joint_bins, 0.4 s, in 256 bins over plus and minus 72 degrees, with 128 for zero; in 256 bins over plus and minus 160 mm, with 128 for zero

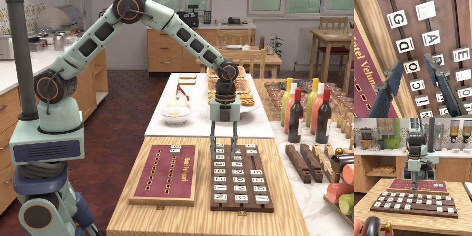R joints 27 41 15 91 -13 50 -79, 552 -151 76, -1 0 -100, 95 -30 -1, 47. Torso joints 403. Base. Camera 131 -1329 629, 21 92 -33, 97 -22 -1

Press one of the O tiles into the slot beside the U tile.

133 147 127 92 127 145 115 87 128 128 128 128
